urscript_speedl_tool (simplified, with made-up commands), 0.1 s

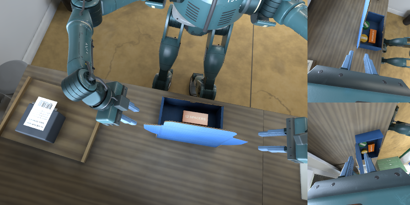R -49 619 194, 54 84 -9, 16 0 99, 32. L 341 621 117, -56 82 12, 18 -2 98, 32. Base. Camera 828, 2 93 36, 100 -2 0

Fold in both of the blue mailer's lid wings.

right: speedl(in_tool([-0.004, -0.011, -0.008, 0.00, 0.00, 0.00]), a=5)
right: rq_move(181)
left: speedl(in_tool([0.000, 0.000, 0.000, 0.00, 0.00, 0.00]), a=5)
left: rq_move(180)
set_base([0.000, 0.000, 0.00])
